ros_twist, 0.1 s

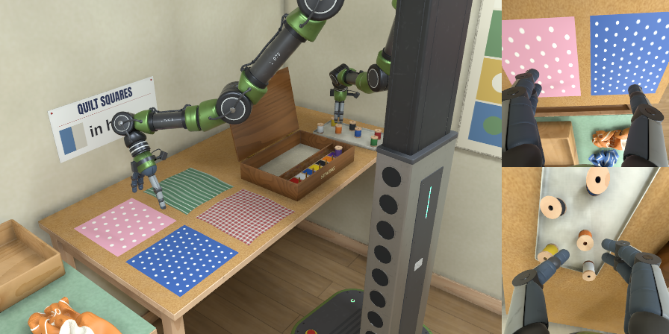R 530 -461 88, 0 0 -100, -58 82 0, 47, tips 0 -33 145, 12 32 146, -12 32 147. L 442 593 168, 0 0 -100, -100 0 0, 126, tips 0 75 145, 12 -74 147, -12 -74 147. Base. Camera -760 1213 965, 66 -58 -48, -67 -74 -4

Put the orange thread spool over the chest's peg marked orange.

right_twist: {linear: {x: -0.002, y: 0.000, z: -0.040}, angular: {x: 0.00, y: 0.00, z: 0.00}}
right_gripper: {position: 0.048}
right_thumb: {thumb_x: 0.000, thumb_y: 0.000, thumb_z: 0.000}
right_index: {index_x: 0.000, index_y: 0.000, index_z: 0.000}
right_middle: {middle_x: 0.000, middle_y: 0.000, middle_z: 0.000}
left_twist: {linear: {x: 0.000, y: 0.000, z: 0.000}, angular: {x: 0.00, y: 0.00, z: 0.00}}
left_gripper: {position: 0.126}
left_thumb: {thumb_x: 0.000, thumb_y: 0.000, thumb_z: 0.000}
left_index: {index_x: 0.000, index_y: 0.000, index_z: 0.000}
left_middle: {middle_x: 0.000, middle_y: 0.000, middle_z: 0.000}
cmd_vel: {linear: {x: 0.000, y: 0.000}, angular: {z: 0.00}}
